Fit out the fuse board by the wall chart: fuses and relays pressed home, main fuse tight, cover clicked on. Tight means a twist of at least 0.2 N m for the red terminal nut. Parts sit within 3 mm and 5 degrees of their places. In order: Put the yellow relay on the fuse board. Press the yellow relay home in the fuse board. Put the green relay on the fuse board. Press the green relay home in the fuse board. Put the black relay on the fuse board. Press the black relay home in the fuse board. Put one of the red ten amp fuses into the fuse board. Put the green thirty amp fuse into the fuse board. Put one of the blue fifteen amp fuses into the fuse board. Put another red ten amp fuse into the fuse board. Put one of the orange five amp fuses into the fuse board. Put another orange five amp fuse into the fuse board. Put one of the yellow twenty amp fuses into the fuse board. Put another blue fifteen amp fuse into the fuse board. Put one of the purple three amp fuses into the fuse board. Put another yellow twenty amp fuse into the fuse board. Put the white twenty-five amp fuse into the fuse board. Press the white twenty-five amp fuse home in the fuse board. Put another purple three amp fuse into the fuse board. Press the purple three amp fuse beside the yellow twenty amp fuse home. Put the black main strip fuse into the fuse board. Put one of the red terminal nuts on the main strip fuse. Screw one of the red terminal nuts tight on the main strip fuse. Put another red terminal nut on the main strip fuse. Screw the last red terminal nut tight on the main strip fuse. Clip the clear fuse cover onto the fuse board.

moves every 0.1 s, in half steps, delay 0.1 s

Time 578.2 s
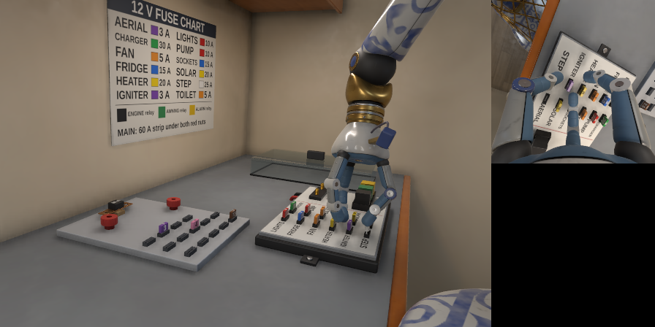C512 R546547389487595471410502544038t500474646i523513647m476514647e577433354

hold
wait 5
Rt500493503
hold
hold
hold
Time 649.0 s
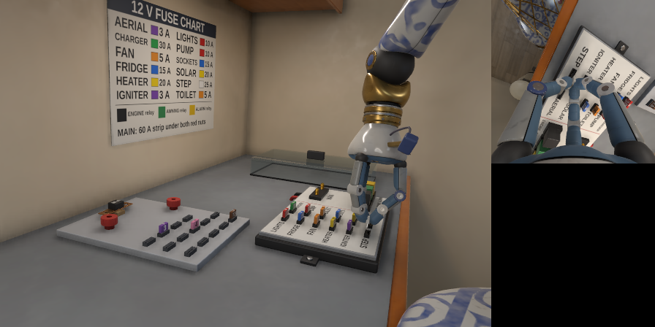C512 R553548391490597479409499541000t500490646i505505645m496505645e579431349

R497500495514500493500t500525484i474483476
R497502493514500493500
R497500493516502493500i474483477
R497500493516502491500
R497500495516500491500
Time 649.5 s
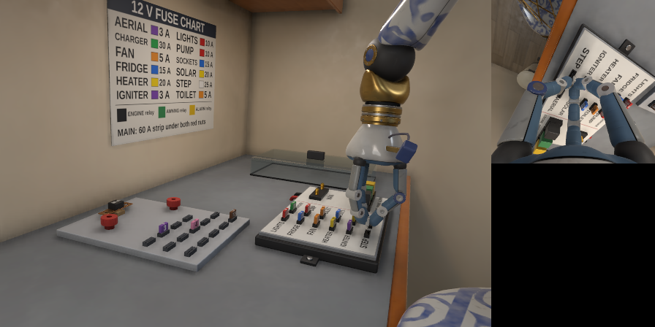C512 R553548390496600492409499542000t500490646i505505645m496505645e580429342

R497502495516500493500
R497500493513500495500m525483477
R497498495511500496500
R498500498
R500500500t500525484
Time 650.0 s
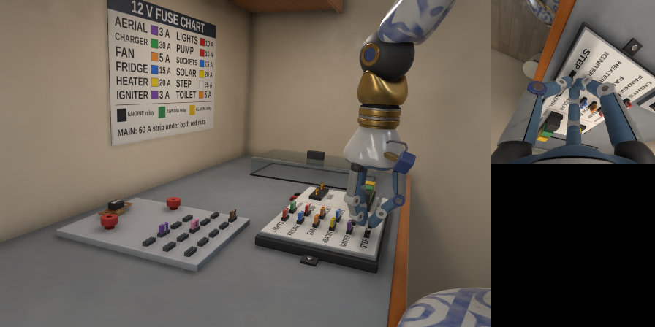C512 R552548389501600505409499542000t500490646i505505645m496505645e580428336

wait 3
R502500500
R502502500500500498500
hold
R500502500
R500502498
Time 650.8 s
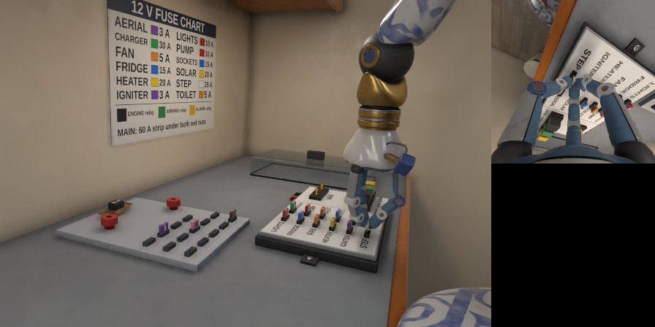C512 R553549389502600505409500542000t500490646i505505645m496505645e580428336

R500502498
R500502500
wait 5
R500502500
hold
R500504500
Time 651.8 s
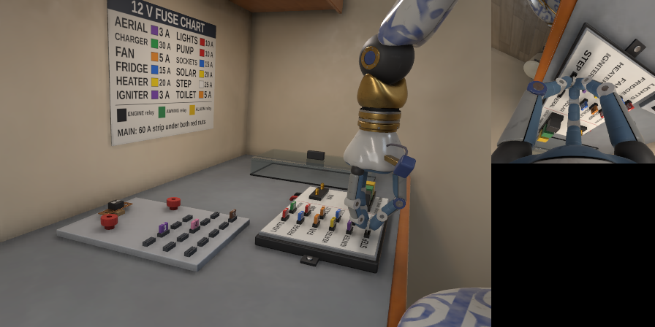C512 R553549388502600505409500542000t500490646i505505645m496505645e580428336

Rt500526482i473482474m527482474
R500504500t500529479i470481470m530481469
Rt500532476i467479465m533479464
R500500500t500533475i466478463m534478462
hold
hold
